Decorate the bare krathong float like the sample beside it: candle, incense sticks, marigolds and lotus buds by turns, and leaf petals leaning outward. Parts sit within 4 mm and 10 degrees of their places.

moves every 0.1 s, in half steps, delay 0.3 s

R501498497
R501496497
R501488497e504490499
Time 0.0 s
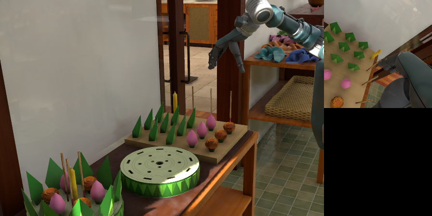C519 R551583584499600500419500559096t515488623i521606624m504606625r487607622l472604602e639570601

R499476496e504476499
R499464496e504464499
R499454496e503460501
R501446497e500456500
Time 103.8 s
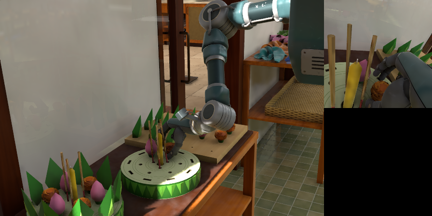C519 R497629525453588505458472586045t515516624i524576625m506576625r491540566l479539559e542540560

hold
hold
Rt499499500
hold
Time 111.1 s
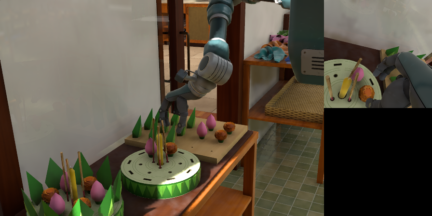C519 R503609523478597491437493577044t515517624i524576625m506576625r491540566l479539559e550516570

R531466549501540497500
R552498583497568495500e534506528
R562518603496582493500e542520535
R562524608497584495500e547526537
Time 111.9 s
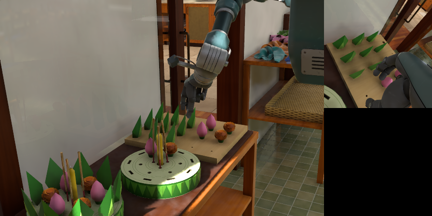C519 R518607551481598503505498600045t515517624i524577625m506576625r491540566l479539559e564516581

R528548547499538498500
R510544515500514500500
R501526497
hold
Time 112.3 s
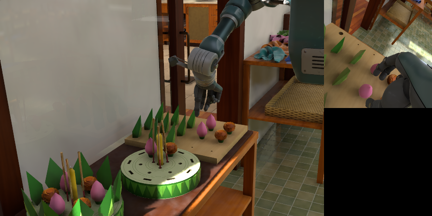C519 R528616568485599508548500588045t515517624i524577625m506576625r491540566l479539559e574523586

R501500497
hold
hold
hold
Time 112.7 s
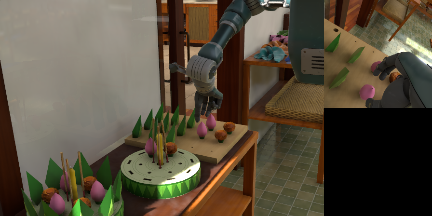C519 R528619568485598508549500587045t515517624i524577625m506576625r491540566l479539559e573525586

R501516497e499518498
R502534499502500499500e504540500
R503544501
R503544501
R501538497
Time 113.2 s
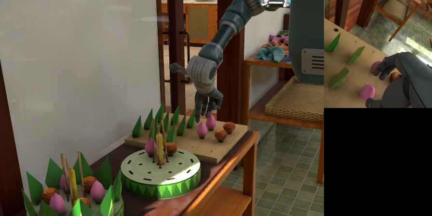C519 R528622568485598508549500587045t515517624i524577625m506576625r491540566l479539559e573529586

R500530496
R500516496
hold
hold
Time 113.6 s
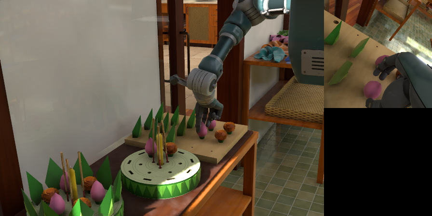C519 R528631569485599509549500587045t515517624i524577625m506576625r491540566l479539559e571535584

hold
Rt500505500i500495500m500495500
hold
Rt500505500i500495500
Rt500505500i500495500m500495500
Rt500504500i500495500
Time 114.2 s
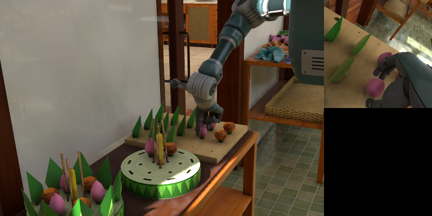C519 R528632569485598509549500587040t515519625i524574625m506574625r491540566l479539559e571535584

Rt500505500i500495500m500495500
Rt500499500i500497500m500501500
Rt500505499i500498499m500499499r499500499l500500499
R501488497r499500497l500500498
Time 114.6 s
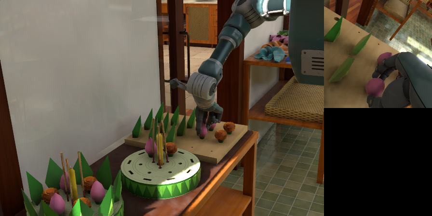C519 R528632569485598509549500587031t515523625i524569626m506569625r491540566l479539559e571535584

R501466497t501507499m500497500r500500497l500500497
R498442492i499498500m500497500r500500497
R494422479t501505499i499497500r500501498l500500498
R485416456r500501498
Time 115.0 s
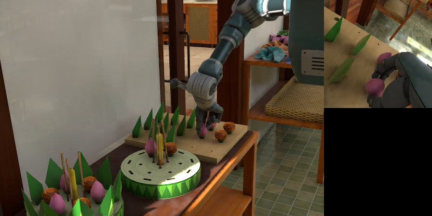C519 R528631569485599509549500587029t515524625i524568625m506569625r490540564l479540558e572533585

R473420428t500504499
R467426411
R465428406
R466430405
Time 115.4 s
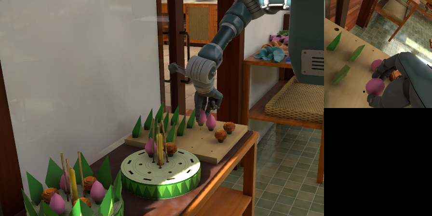C519 R526615563485598509549500587028t515525624i523568626m506568625r490541561l478540556e569526584

R466430405e418420433
R466432403e418388420
R465432401e430412417
R465448397e440464425
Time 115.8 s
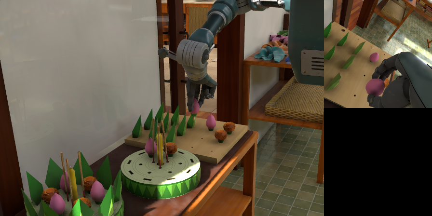C519 R519600543485599509549500587027t515525624i523567626m506568625r490541561l478540555e554518574

R462468396e441488422
R467512411e445520429
R480564441e456550448
R492600470
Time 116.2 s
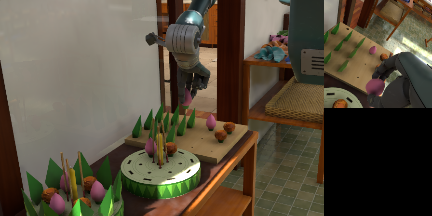C519 R512587522485598509549499587027t515525624i523567626m506568625r490541561l478540555e540506556

R499608489
R502590499e491572495
R504566500
R502538499
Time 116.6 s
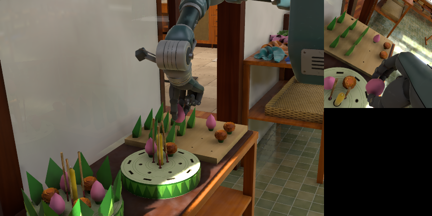C519 R507601511486599509549499587027t515525624i523567626m506568625r490541561l478540555e533518547

R501514497
R501502497
hold
hold
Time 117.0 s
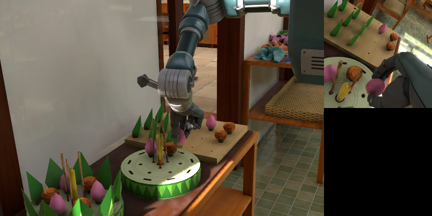C519 R508614512485599509549500587027t515525624i523567626m506568625r490541561l478540555e532526547

R502514499
R502528499
R501532497
R501528497
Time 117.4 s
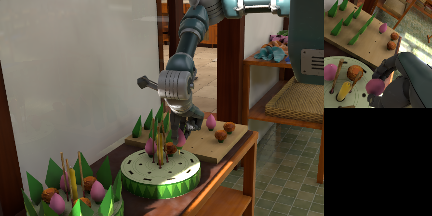C519 R508616512485599509549500587027t515525624i523567626m506568625r490541561l478540555e532527547

R501528497
R502526499
R501524497
R501522497
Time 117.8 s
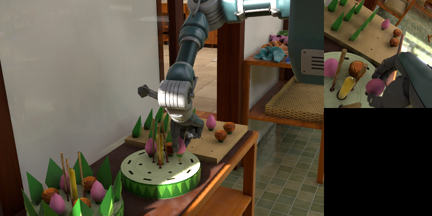C519 R508621512485599509549500587027t515525624i523567626m506568625r490541561l478540555e532531546

R501514497
hold
hold
R502500499t499503500i500499500
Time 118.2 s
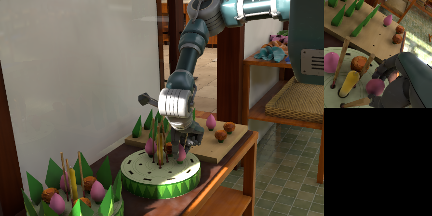C519 R508626512485599509549500587027t515525624i523567626m506567625r490541561l478540555e532534544

R502502499t500501500m500499500
Rt500499500i500501500m500501500
R501498497t500499500i500502500m500502500
Rt500498500i500503500m500503500
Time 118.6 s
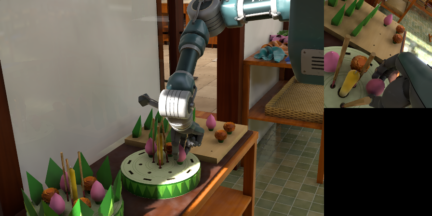C519 R508626512485599509549500587027t515525624i523567626m506568625r490541561l478540555e532534545

R501496497t500497500i500503500m500503500
R502496499t500494500i500506500m500506500r500500501l500500501
R502490499t500493500i500508500m500507500r500500502l500500502
R501466497m500506500r500499503
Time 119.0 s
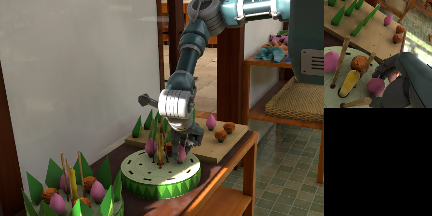C519 R508626512485599509549500587032t515523624i523570626m506570625r490541561l478540555e532534545

R503438501r500500502l500500502
R519426524500508500500r500500502
R540432549500516500500r500500502l501500502
R561462577500524500500
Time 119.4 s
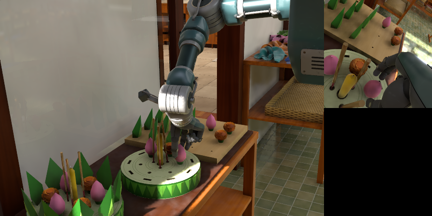C519 R508619512485598509549500587046t514516624i523578626m506578625r490540564l478540558e532529546

R573494593500530500500
R579512601500534500500
R578514600500534500500
R578514600502532499500
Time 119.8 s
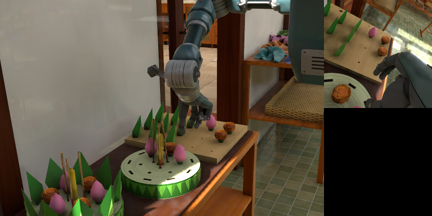C519 R519611527486598511562500578047t515516624i523578626m506578625r490540566l479539559e542522562

R577514596502532499500
R573522589500530500500e587498558
R562534576500524500500e579514548
R537542544502514499500e554540527
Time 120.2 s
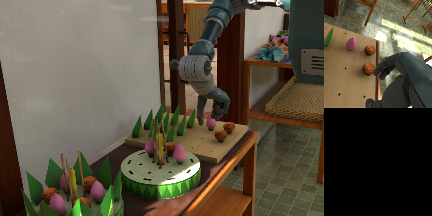C519 R535614549489598514579500561047t515516624i523578626m506578625r490540566l479539559e560522579

R514544515
R499526498
R498510496
R500500496500500500500
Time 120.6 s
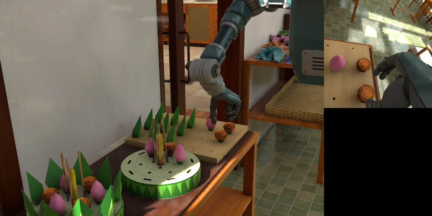C519 R544622561491598515586500551047t515516624i523578626m506578625r490540566l479539559e572528585

hold
R501502497
R499520498
R498538496
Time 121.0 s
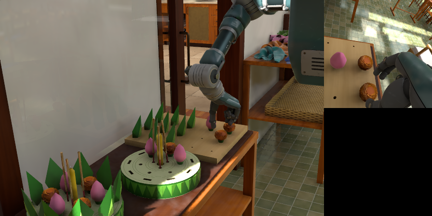C519 R544623560491598515586500551047t515516624i523578626m506578625r490540566l479539559e571529585

R498546496
R501540497e496534493
R501522497e504522498
Re504510500
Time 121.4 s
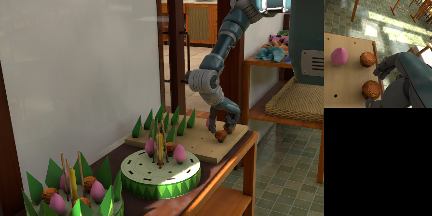C519 R544630560491599515586500551047t515516624i523578626m506578625r490540566l479539559e569533584

hold
hold
Rt500503500i500497500m500497500
Rt500505500i500494500m500495500
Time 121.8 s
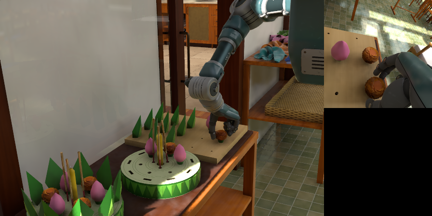C519 R544633560491598515586500551047t515516624i523578626m506578625r490540566l479539559e570536583

Rm500495500
Rt500505500i500494500m500495500
Rt500504500i500494500m500495500
Rt500504500i500494500m500495500
Rt500499500i500498500m500495500
